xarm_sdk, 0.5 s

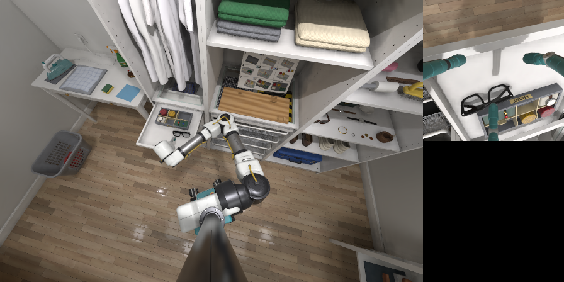R 460 132 95, 41 2 -91, 86 33 39, 93, tips 0 -51 200, 47 27 200, -47 27 200. Base. Camera 41 -24 1027, 37 -13 -92, -33 -95 0
arm.set_servo_cartesian([460.0, 131.9, 94.8, 157.0, 6.9, 108.1])
arm.set_gripper_position(453)
arm.move_thumb(0.0, -50.9, 199.8)
arm.move_index(47.0, 26.9, 199.7)
arm.move_middle(-46.8, 26.8, 199.7)
base.move(0.0, 0.0, 0.0)

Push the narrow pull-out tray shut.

arm.set_servo_cartesian([391.3, 170.5, 36.5, 149.8, 5.7, 95.6])
arm.set_gripper_position(320)
arm.move_thumb(0.0, -38.8, 198.9)
arm.move_index(31.9, 18.1, 198.7)
arm.move_middle(-31.6, 18.0, 198.7)
base.move(0.0, -0.1, 0.0)
